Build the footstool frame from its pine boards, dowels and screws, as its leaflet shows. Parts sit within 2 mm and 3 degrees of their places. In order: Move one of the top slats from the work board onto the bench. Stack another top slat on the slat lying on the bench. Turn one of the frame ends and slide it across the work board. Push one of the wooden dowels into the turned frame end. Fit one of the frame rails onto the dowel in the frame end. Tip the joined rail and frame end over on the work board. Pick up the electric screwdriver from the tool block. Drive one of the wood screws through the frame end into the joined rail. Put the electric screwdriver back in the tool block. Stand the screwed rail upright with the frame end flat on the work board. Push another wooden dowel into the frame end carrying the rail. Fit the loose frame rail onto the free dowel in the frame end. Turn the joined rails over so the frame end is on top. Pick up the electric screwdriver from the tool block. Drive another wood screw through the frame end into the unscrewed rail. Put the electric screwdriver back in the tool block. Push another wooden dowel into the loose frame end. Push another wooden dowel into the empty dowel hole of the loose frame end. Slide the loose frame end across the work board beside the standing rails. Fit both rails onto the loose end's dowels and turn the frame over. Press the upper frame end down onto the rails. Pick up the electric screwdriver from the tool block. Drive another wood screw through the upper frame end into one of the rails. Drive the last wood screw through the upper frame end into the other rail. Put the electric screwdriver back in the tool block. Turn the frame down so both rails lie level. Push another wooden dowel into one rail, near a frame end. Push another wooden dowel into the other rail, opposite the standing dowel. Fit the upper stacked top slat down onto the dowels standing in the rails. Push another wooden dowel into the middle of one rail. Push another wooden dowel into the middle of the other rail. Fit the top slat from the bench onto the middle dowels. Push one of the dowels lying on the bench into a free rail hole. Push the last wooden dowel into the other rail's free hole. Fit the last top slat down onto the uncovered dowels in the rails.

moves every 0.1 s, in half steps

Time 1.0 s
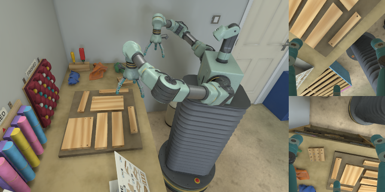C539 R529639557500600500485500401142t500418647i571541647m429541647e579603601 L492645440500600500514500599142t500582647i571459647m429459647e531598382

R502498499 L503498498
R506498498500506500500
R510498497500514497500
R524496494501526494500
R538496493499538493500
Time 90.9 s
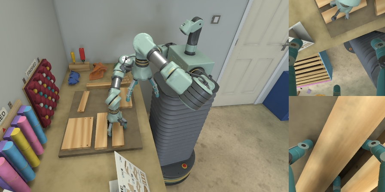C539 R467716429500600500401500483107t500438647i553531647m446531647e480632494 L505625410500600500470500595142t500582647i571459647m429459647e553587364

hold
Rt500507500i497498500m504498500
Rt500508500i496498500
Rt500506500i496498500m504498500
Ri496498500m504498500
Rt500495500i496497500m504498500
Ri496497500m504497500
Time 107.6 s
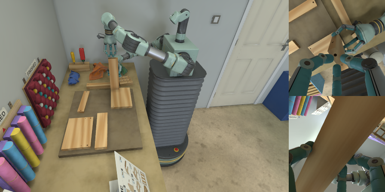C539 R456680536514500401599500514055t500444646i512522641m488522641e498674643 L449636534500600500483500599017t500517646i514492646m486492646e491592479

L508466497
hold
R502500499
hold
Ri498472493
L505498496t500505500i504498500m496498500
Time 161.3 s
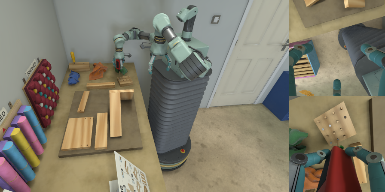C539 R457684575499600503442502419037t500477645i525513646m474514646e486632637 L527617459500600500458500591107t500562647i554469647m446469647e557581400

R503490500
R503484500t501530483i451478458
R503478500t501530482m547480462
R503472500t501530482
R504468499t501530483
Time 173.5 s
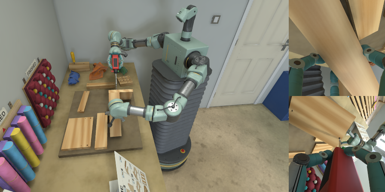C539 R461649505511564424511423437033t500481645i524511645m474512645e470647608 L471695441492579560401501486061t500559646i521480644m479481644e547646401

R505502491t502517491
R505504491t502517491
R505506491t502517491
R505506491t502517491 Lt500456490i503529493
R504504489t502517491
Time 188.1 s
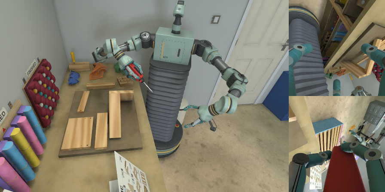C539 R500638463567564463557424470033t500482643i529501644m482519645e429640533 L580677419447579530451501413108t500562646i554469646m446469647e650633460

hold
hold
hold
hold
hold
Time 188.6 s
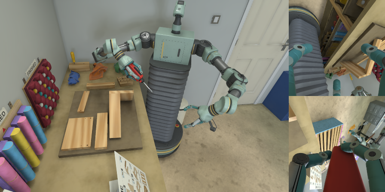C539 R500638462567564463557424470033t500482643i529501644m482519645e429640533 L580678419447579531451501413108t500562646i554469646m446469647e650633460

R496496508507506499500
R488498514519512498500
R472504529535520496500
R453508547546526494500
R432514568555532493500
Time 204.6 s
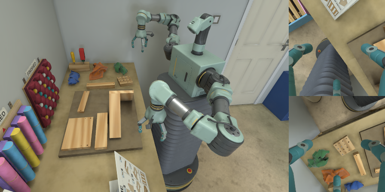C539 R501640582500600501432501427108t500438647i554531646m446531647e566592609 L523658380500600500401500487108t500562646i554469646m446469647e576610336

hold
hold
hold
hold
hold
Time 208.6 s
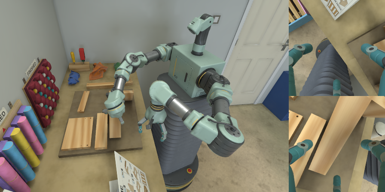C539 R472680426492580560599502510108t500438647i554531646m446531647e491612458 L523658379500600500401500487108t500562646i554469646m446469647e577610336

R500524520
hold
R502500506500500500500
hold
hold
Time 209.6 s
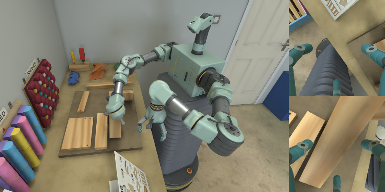C539 R471690434492579561599500513108t500438647i554531646m446531647e485619465 L523658380500600500401500487108t500562646i554469646m446469647e577610336

R500534530
R503516518
R502506509
hold
hold
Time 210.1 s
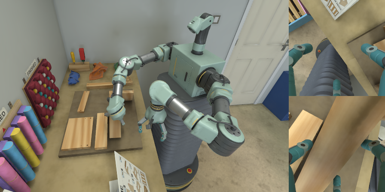C539 R471695438492579561599500513108t500438647i554531646m446531647e483622468 L523658380500600500401500487108t500562646i554469646m446469647e577610336

hold
hold
R501496504
R501496507
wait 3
Rt500504500i496498500m502499500
Rt500505500i495497500m508495500
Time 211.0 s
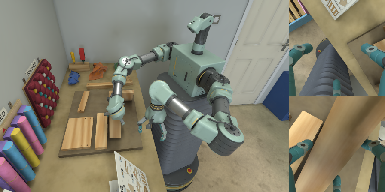C539 R471695438492579561599500513107t500438647i553530646m447531647e483622468 L523658380500600500401500487108t500562646i554469646m446469647e577610336

Rt500505500i495497500
Ri495497500m503498500
Ri495498500m503498500
Rt500502500
Rt500503500
Rt500500499i499499500m500499500
Rt500512499i485490498m515491498
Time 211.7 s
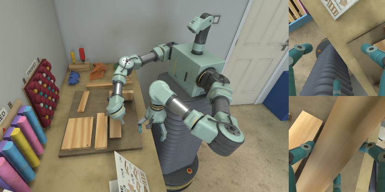C539 R471695438492579561599500513092t500444647i546527646m454527647e483622468 L523658380500600500401500487108t500562646i554469646m446469647e577610336

Rt500525497i469481492m531481492
Rt500535493i459475484m541475484
Rt500529496i476480492m524480492
Rt500522498i502485500m499486500
Rt500514499i520489504m478490504
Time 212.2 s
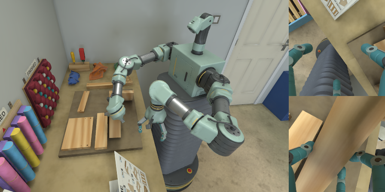C539 R471695438492579561599500513062t500444646i520524643m481523643e483622468 L523658380500600500401500487108t500562646i554469646m446469647e577610336

Rt500509500i521493504m477494504
Rt500507500i518495502m481496502
Rt500506500i510497500m490498500
Rt500509500i505495500m496496500
R502498503498500501500t500519499i489487497m512488497
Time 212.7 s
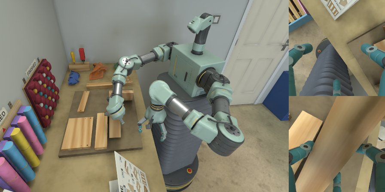C539 R471695438492579561599500512085t500443646i540524647m459524647e483622468 L523658380500600500401500487108t500562646i554469646m446469647e577610336

Rt500532495i473478490m528479490
R504498505500498503500t500538492i467474485m534475485
R504498505t500539491i474475487m526475488
R504498505500496503500t500543489i481472488m517473489
R504498505498498504500i491472492m507473493
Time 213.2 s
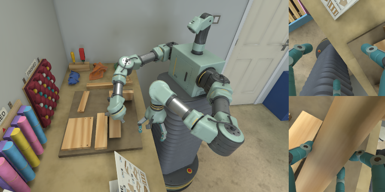C539 R471695439491579560599501513060t500443646i519521642m481521642e482622469 L523658380500600500401500487108t500562646i554469646m446469647e577610336

R504498505498498504500i480478487m519479488
hold
R504498505500498503500
Rt500542490i489476491m510476491
Ri493475492m507475492
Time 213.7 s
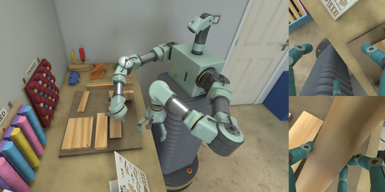C539 R471696439488579560599503515054t500444646i510523640m489523640e482622469 L523658380500600500401500487108t500562646i554469646m446469647e577610336

hold
Ri494474492m506474492
R501494504
R500480510493500501500
R498460520483500498500i495474492m505474493
R496434531472500496500
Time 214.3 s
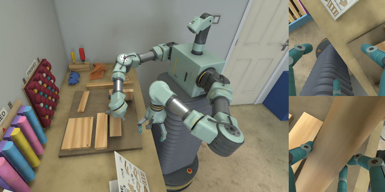C539 R471692440489583555599503515054t500444646i511523640m489523640e480620473 L523658379500600500401500487108t500562646i554469646m446469647e577610336

R495416539464500495500
R498402537458500495500i490478491m510478491
R499398528454500493500
R502400516452498494500
R503406508451498492500e476488602
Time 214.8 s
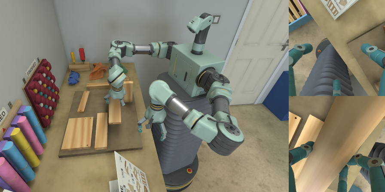C539 R471672445493597525599503515054t500445646i510523640m489523640e469610498 L523658380500600500401500487108t500562646i554469646m446469647e577610336

R505416506449496494500
R504426512449498494500
R501432527451498495500
R497436545452498494500
R492444567452498494500
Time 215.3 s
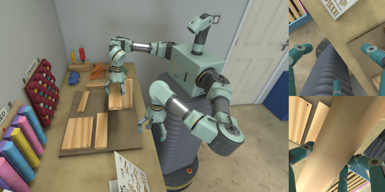C539 R471657449498599487599504516054t500445646i510523640m490523640e465612522 L523658380500600500401500487108t500562646i554469646m446469647e577610336

R488454585455500494500
R486464597457500493500
R486470602459500493500
R486478602459500493500i491477491m508476492
R486484602461500495500
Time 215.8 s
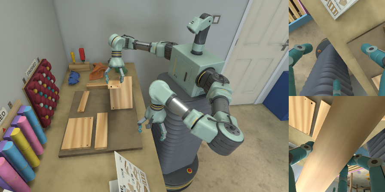C539 R467650469504590456599503515054t500444646i510523640m490523640e472622557 L523658380500600500401500487108t500562646i554469646m446469647e577610336

R486492602459502493500
R486498602459500493500
R486506602459500493500
R487512601461500495500
R487518601461500495500
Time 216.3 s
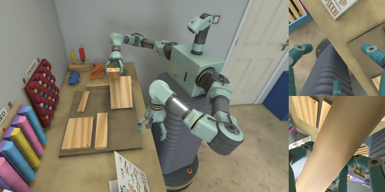C539 R464651491508572431599503514054t500444646i510523640m490523640e493628587 L523658380500600500401500487108t500562646i554469646m446469647e577610336

R488522598459500493500
R488528595459500493500
R488534593459502493500
R489540590459502493500i491476491m507476492
R489546587459500493500
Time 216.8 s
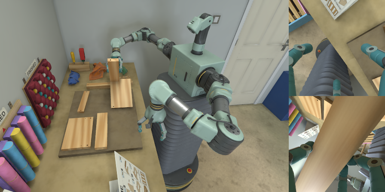C539 R460658512511547412599501513054t500444646i510523640m490523640e512619602 L523658380500600500401500487108t500562646i554469646m446469647e577610336

R490550581459500493500
R489554580461500495500
R490558576459502496500
R490562571459500496500m506475492
R493558559465500497500
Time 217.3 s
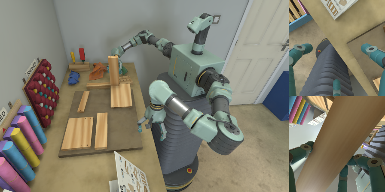C539 R458669528512520403599500512054t500444646i510523640m490523640e511624601 L523658380500600500401500487108t500562646i554469646m446469647e577610336

R496550546470500498500
R499538531479500499500
R500530523483500498500
R502524516487500500500
R501522512490500500500
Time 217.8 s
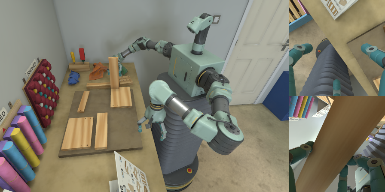C539 R456679536512503401599500512054t500444646i510523640m490523640e508637597 L523658380500600500401500487108t500562646i554469646m446469647e577610336

R502514506493500501500
hold
Ri491478491m509478491
hold
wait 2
R504506499
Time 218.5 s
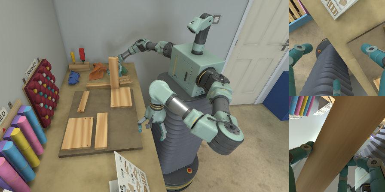C539 R456680537512499401599501512054t500445646i508523640m490523640e507640596 L523658380500600500401500487108t500562646i554469646m446469647e577610336

R504508499
R504512499
R504514499i493477492
R502496499500500500500
R503496500502500499500
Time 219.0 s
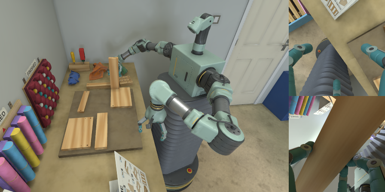C539 R456680537512498401599502512053t500445646i508523639m490523640e507641595 L523658380500600500401500487108t500562646i554469646m446469647e577610336

hold
hold
hold
R504498499502500499500
R504496499500500500500
Ri494476492m507477492
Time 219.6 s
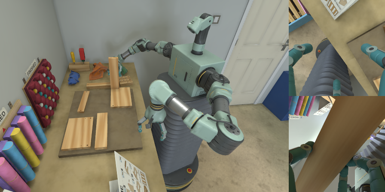C539 R456680537512499401599501512053t500444646i508523639m491523640e507640596 L523658380500600500401500487108t500562646i554469646m446469647e577610336

hold
R502496499
hold
Rt500524497i494489496m507491496
Rt500502500i500499500m501499500
Rt500499500i501500500m499500500
Rt500497500i503500500m497500500
Rt500497500i504500500m496500500
Rt500494500i512504503m487504503
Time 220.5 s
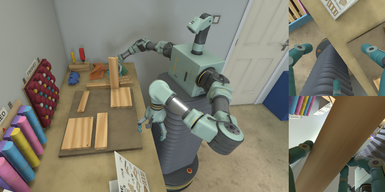C539 R456680537512499401599501512060t500440646i510525639m489525640e507640596 L523658380500600500401500487108t500562646i554469646m446469647e577610336

Rt500485500i534512505m466512505
Rt500486500i543512505m458510505
Rt500493500i532507503m469504503
Rt500502500i517499501m484499501
Rt500506501i506496501
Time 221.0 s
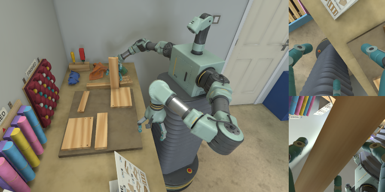C539 R456680537512499401599501512113t500429646i552534646m448532646e507640596 L523658380500600500401500487108t500562646i554469646m446469647e577610336

Rt500507501
Rt500507500m499499500
Rt500505500
Ri500499500
hold
Rt500501500
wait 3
R502498506502500499500
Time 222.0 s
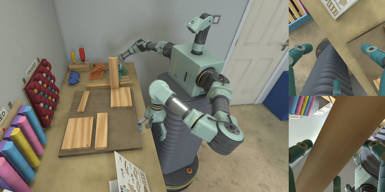C539 R456680537512499401599501512108t500438647i554531647m447531647e507640596 L523658380500600500401500487108t500562646i554469646m446469647e577610336

R502498522503498498500
R499498538
R498498550
R496498546503500500500
R491500537511500501500
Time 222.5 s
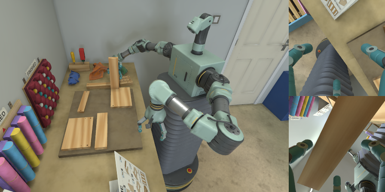C539 R455681545512500401599500512108t500438647i554531647m447531647e506641595 L523658380500600500401500487108t500562646i554469646m446469647e577610336

R481502525525500503500
R465510517541498504500
R454514516554496504500
R451516518565492505500
R460514526570488509500
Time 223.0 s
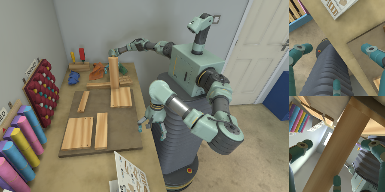C539 R447684550515530406599498515108t500438647i554531647m447531647e502638593 L523658380500600500401500487108t500562646i554469646m446469647e577610336

R473508534572484515500
R489502539570480519500
R505494542568476523500
R519490544567474524500
R530484548566474527500
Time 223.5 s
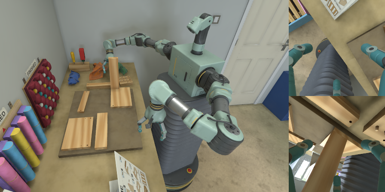C539 R444687559519576437596500529108t500438647i554531647m446531647e503628596 L523658380500600500401500487108t500562646i554469646m446469647e577610336

R539482551565474528500
R549478553565474528500
R552478551562474528500
R552478544555476525500
R544480534547480522500
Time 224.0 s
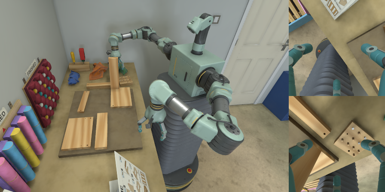C539 R453684572508598483588501548108t500438647i554531647m446531647e516616604 L523658380500600500401500487108t500562646i554469646m446469647e577610336

R532486521535486513500
R519492511525492509500
R508496504
hold
hold
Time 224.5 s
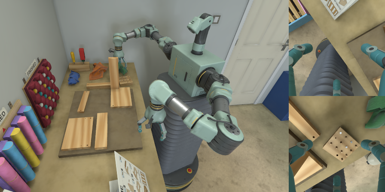C539 R457682576501600501585499553108t500438647i554531647m446531647e519613606 L523658380500600500401500487108t500562646i554469646m446469647e577610336

hold
hold
hold
R505498496
R506498495
hold
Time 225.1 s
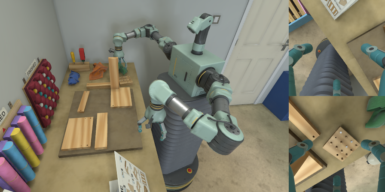C539 R457682575501600501585498553108t500438647i554531647m446531647e519613606 L523658380500600500401500487108t500562646i554469646m446469647e577610336

hold
hold
B500500499
B500501491
B500501476
B499503458
